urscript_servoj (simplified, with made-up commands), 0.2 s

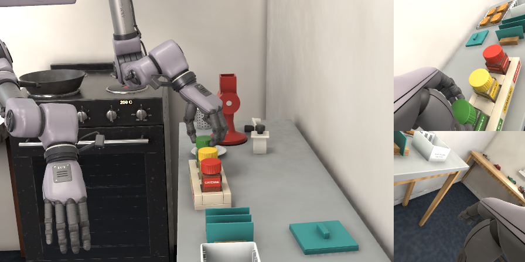R joints 33 -19 45 152 44 -161, 621 42 861, 0 0 -100, 100 0 0, 96, tips 15 -12 123, 26 105 124, 5 106 125, -16 106 122, -40 102 103. L joints -10 7 114 -20 -78 47, 397 371 941, 0 1 -100, -71 -70 0, 38, tips 15 -19 124, 23 -72 125, 5 -73 125, -12 -43 56, -28 -40 51. Torso joints 663. Base. Camera 1597 6 1352, -92 26 -30, 28 96 -2
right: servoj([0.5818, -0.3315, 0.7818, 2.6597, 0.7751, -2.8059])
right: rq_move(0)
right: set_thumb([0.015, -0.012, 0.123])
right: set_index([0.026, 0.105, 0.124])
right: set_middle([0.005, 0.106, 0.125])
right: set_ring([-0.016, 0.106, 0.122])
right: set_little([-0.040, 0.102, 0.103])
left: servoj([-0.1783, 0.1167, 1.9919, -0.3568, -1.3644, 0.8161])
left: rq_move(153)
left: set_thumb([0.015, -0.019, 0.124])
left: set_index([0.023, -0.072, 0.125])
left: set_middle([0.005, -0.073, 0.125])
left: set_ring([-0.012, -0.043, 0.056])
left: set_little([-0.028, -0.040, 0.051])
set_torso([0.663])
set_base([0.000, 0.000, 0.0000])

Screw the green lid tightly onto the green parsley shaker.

right: servoj([0.5813, -0.3315, 0.7842, 2.6591, 0.7761, -2.8064])
left: servoj([-0.2827, 0.3490, 2.0760, 0.0708, -1.1789, 0.4623])
left: rq_move(193)
left: set_thumb([0.016, -0.030, 0.122])
left: set_index([0.023, -0.067, 0.124])
left: set_middle([0.005, -0.068, 0.124])
left: set_little([-0.027, -0.039, 0.051])
